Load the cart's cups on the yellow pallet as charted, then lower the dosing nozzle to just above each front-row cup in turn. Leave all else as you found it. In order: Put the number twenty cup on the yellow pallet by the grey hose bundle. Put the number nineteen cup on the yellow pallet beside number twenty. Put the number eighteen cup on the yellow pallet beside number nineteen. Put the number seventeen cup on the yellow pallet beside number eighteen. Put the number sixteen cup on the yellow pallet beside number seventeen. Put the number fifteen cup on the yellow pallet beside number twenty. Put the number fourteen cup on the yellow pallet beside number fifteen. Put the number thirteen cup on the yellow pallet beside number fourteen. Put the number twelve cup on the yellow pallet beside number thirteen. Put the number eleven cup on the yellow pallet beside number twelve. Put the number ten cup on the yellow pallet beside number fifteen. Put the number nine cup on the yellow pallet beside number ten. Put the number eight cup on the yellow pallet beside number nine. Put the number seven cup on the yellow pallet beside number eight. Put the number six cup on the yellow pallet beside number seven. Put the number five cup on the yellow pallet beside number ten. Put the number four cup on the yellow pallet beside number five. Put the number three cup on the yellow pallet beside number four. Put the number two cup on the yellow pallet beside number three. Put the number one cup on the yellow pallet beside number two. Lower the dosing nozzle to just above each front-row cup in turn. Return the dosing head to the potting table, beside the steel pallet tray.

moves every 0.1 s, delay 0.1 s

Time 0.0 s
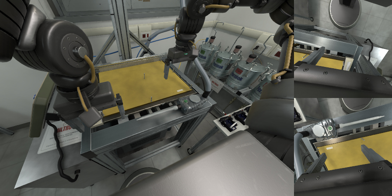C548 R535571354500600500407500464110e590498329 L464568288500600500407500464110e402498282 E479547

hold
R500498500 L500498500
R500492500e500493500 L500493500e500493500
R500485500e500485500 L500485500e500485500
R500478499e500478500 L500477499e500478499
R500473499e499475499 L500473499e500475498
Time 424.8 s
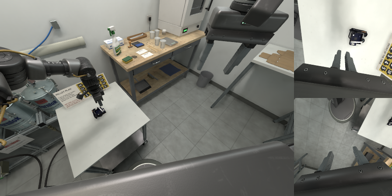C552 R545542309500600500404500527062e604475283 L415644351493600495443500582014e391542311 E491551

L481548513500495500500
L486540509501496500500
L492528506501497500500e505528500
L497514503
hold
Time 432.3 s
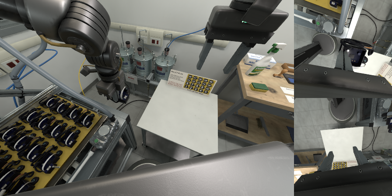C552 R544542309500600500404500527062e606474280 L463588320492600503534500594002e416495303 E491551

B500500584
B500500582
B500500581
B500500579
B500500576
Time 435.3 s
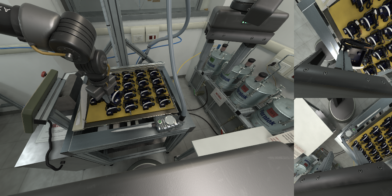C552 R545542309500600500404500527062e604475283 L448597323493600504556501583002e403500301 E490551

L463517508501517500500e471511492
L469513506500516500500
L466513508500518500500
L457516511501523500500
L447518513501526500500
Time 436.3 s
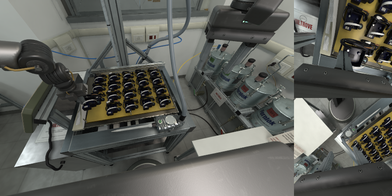C552 R545541309500600500404500527062e605474283 L406615334498600508597500523002e370518289 E491551

L489534504e490531503
L492547502e495537508
L496550501e498537509
L499544500e497538506
L501531500e498531504
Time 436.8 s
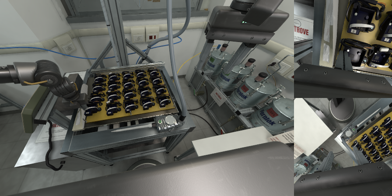C552 R545542309500600500404500527062e604475283 L401635335499600508598500518002e366533291 E491551

L500520499
L500509499
L500503499
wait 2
L500500500
hold
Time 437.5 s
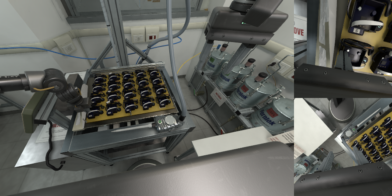C552 R545542309500600500404500527062e604475284 L401642335499600509598500518002e365542292 E491551

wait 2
R498502500498500505500 L500500500500500500515
R496505500496501511500 L500499500500500500512
R496509501494501518500 L500494500
R496511501492501522500 L501487500
R495511500491502525500 L502477500
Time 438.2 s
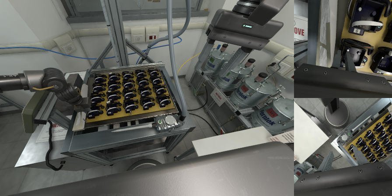C552 R543544310483598494405485529062e613481286 L401641335499600509598500518014e365541291 E491551

R495511499491502526500 L502469500
R495511498491502527500 L501462499
R496511498490502527500e542560494 L502458499
R498512499490502526500 L507460499
R500513498489503526500 L512466498499500500540
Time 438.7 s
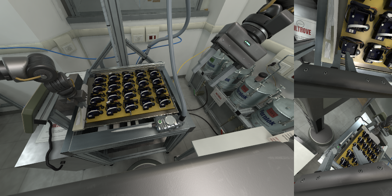C552 R540550309442579481421451537062e635509288 L402624335499600509598499518014e363532288 E491551

R503516497489505525500 L515477497499497500540
R507518496488506525500 L517484498499493500540
R510520495487506524500 L522491496499488500540e513490510
R513522493487506524500 L529495494499485499533e518492514
R514523492487506523500 L537498493499483499500
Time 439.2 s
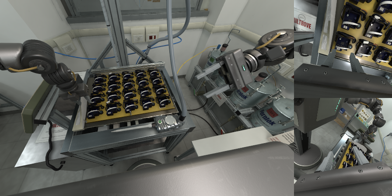C552 R543559307413543475451432555062e649539277 L411614333498600508596500530051e368524290 E491551

R514523492489506521500 L543499492499482499500
R513524493490506518500 L547500491499481499500e534492524
R512526492491507515500 L548502491499481499500e538487523
R514535489490509516500e503514466 L548502491499481499500e539490522
R516543486490511517500e503504472 L548503490499481499500e538498522
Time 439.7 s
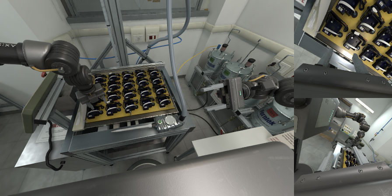C552 R550571303402507481481432571062e654556258 L433614329497600506581499558062e382520300 E491551

R516548487489512518500e501494492 L548503490499481499500e538502521
R513547489490511516500e499492517 L548504491500481499500e539504520
R508541494491511513500e497497531 L548505492500480498500e541505518
R504532498492511510500e495504536 L547507492499480498500e541506516
R502527501492514509500e491513540 L548507491499481498500
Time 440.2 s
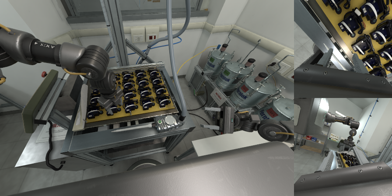C552 R556594298403478502514445582062e654556258 L457616324497600504557498582062e402521311 E491551

R502528502491518509500e487527542 L547506491499482499500
R501530503490521510500 L546506491499482499500
R501531505489522510500 L544507492499482499500
R500530506490520509500e478559518 L539508493499484499500
R499526506492517508500e482554501 L534507493500486499500
